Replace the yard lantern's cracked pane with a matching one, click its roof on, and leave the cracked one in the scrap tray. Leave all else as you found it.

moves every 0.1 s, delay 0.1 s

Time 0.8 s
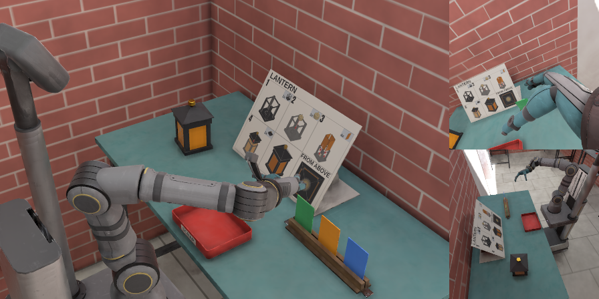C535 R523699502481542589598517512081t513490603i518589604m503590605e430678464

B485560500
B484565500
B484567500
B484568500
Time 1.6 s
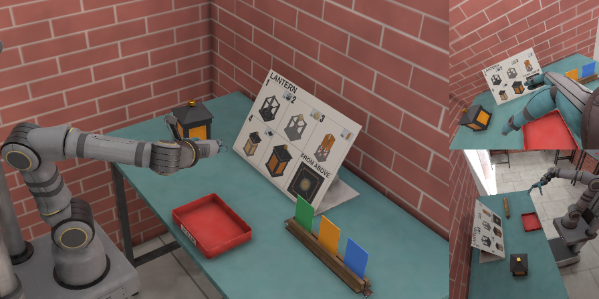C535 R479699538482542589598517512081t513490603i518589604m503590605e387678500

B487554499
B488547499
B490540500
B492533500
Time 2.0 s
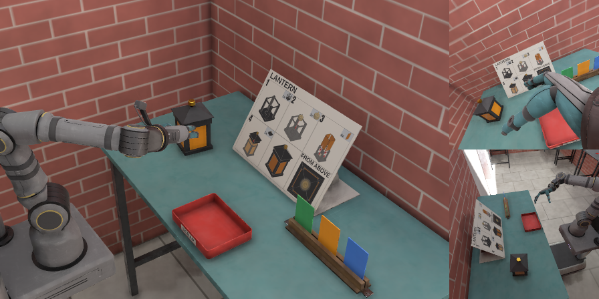C535 R461699553482542589598517512081t513490603i518589604m503590605e368678516

B494524500
B496515500
hold
hold
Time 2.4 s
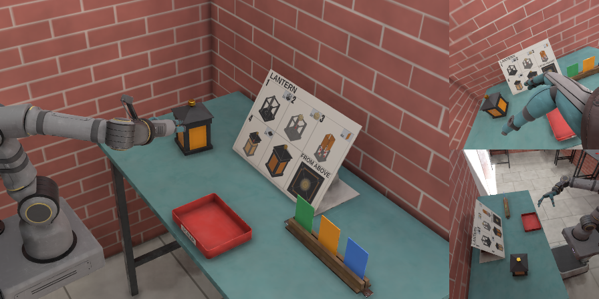C535 R454699559482542589598517512081t513490603i518589604m503590605e359678523

hold
hold
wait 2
R501500507495498497500t500505501i500495501m500494500
R502498515490496493500t500511501i500489501m500489500
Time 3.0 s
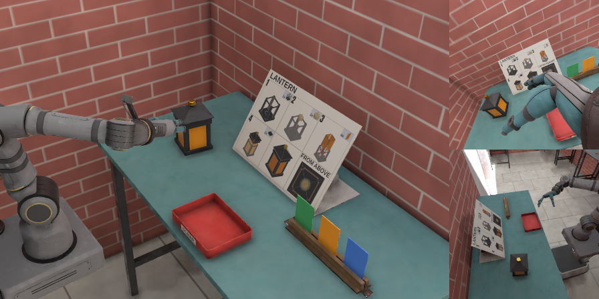C535 R454699559482542589598517512081t513490603i518589604m503590605e359678523

R502497523486494490500t500511501i500488501m500488500
R503496527483494488500t500512500i500489500m500488500
R503495529482494486500t500511500i500489500m500488500
R503495530481494485500t500504500i500499500m500499500
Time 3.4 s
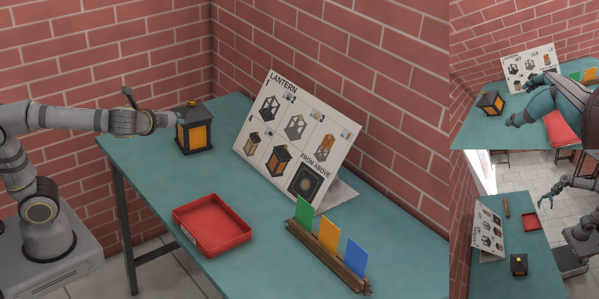C535 R455698565482555581598510516061t513502605i518575606m503576605e359678524

R502495530481495485500t501516499i500491499m500495499
R502495531481495485500t500503500i500497500m500497500
R501496531481496484500t500511499i500493499m500494499
R501496532482497484500t500496500i500501500m500498500
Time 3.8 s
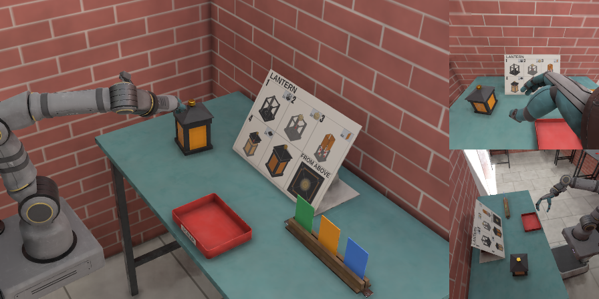C535 R455697574488574566598497521041t513514604i518567605m503569605e360678525

R501496533482497483500
R502497534482498483500t500495500
R502499535482498483500
R502500538483499482500
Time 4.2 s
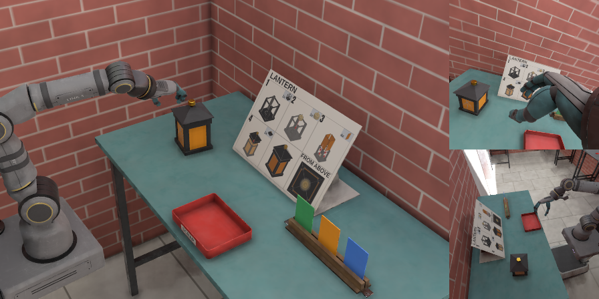C535 R456696584501587548595484527043t513512604i518567605m503567605e360678527

R502503541483499482500
R503506547484499482500
R504511554484498482500
R504517561486496483500
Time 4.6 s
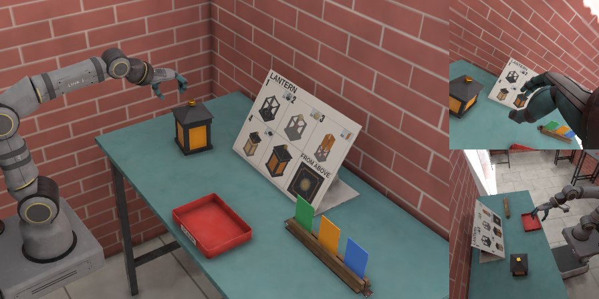C535 R457696597519593530590471532044t513511604i518567605m503567605e361678530

R505524564489494486500
R506530565493492490500
R507534564497491495500
R507537564500489498500
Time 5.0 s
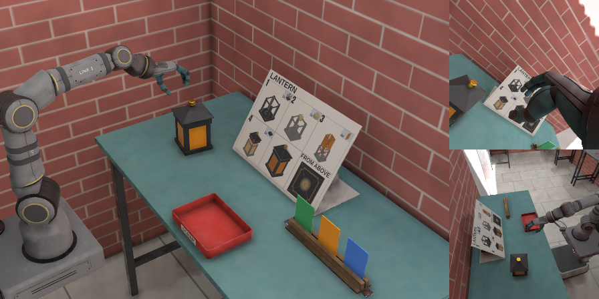C535 R459703617533593518583462542044t513511604i518567605m503567605e372677536

R507538562501489500500
R507538559500489500500
R506532548500492500500
R505526535500494500500
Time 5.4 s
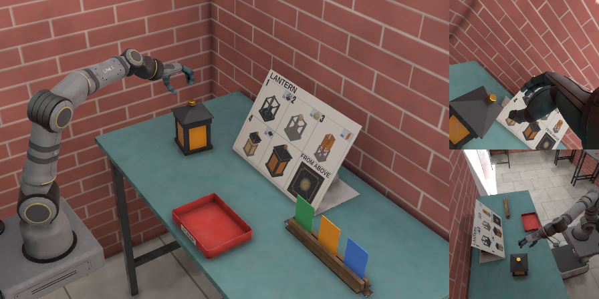C535 R461714637532592521576461552044t513511604i518567605m503567605e391680542

R503516520
R502509509500498500500
R501504503
hold
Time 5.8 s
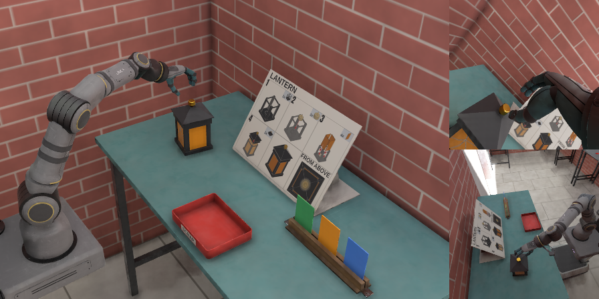C535 R462720647531592523574462556044t513511604i518567605m503567605e398684547

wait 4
R501502499
hold
hold
hold
R503509501t500503500i500497500m500498500
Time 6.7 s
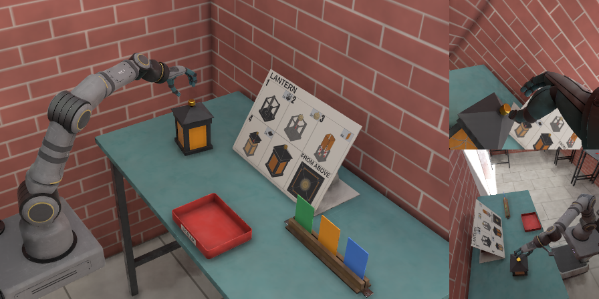C535 R462721647531592523573462556044t513511604i518567605m503567605e399684547

R506518503t500505500m500499500
R509526505t501516498i500490499m500495500
R510529506t500501500i500499500m500500501
R508527505t500511498i500492499m500495499
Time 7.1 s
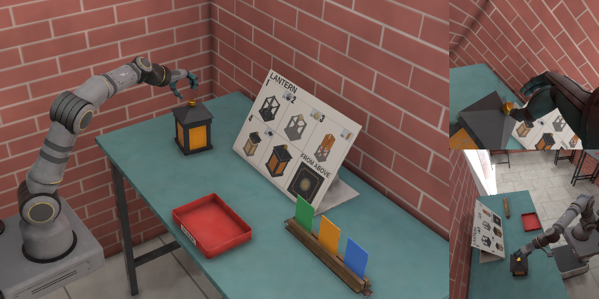C535 R464725647531592523574462556034t513517604i518563605m504565605e400685548

R506523503t499494501i500503500m500499500
R503519501
R502516500
R500511500m500501500
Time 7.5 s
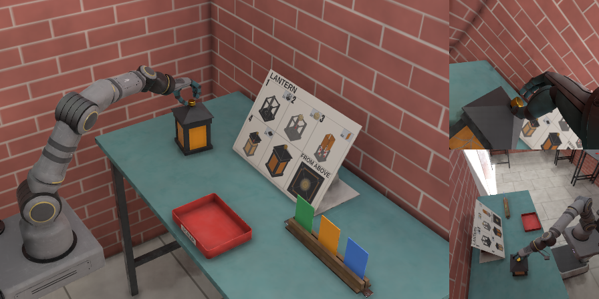C535 R466733649531592523573462556032t513518604i518562605m504563605e402687551

hold
hold
hold
hold
